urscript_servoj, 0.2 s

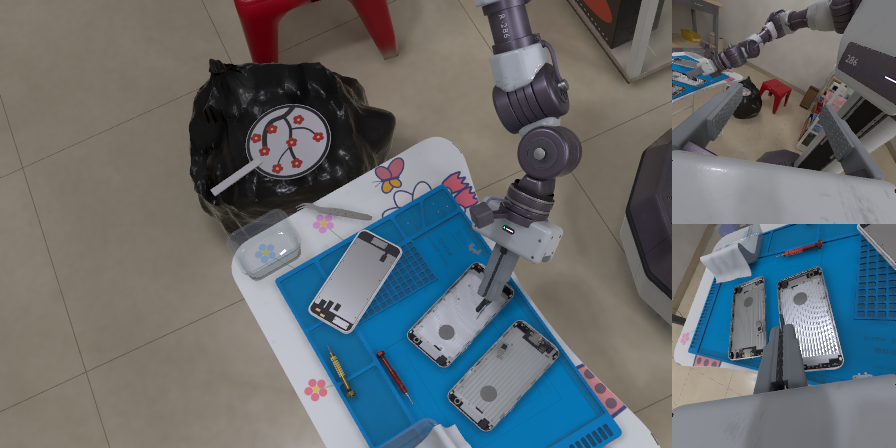R joints 32 71 -74 108 9 -44 -81, 537 -418 39, 78 -15 -60, -31 -93 -18, 3. L joints 43 48 -44 110 -60 51 -132, 355 62 274, -42 -90 -7, -90 41 10, 104. Torso joints 611. Camera 978 -272 1265, -36 -28 -89, -36 92 -15
servoj([0.5524, 1.2354, -1.3002, 1.8835, 0.1658, -0.7674, -1.4171]) # right
rq_move(248) # right
servoj([0.7563, 0.8444, -0.7611, 1.9179, -1.0485, 0.8822, -2.2973]) # left
rq_move(0) # left
set_torso([0.611])

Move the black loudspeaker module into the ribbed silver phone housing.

servoj([0.4887, 1.3149, -1.3091, 1.8666, 0.2461, -0.6092, -1.3471]) # right
rq_move(255) # right
servoj([0.7575, 0.8437, -0.7621, 1.9161, -1.0495, 0.8825, -2.2981]) # left
